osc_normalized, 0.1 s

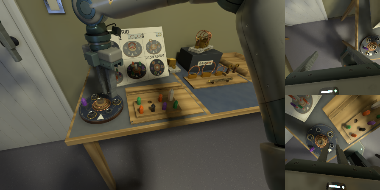R 515 28 102, 0 1 -100, -74 -67 -1, 30. L 639 405 214, 0 0 -100, 0 -100 0, 128. Base. Head -12 38. Camera 139 -17 369, 77 -17 -62, -21 -98 0

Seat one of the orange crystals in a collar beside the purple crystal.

[-0.054, -0.137, -0.032, -0.010, 0.004, 0.069, 0.53, 0.000, 0.000, 0.000, 0.000, 0.000, 0.000, -1.00, 0.000, 0.000, 0.000, 0.000, 0.000]
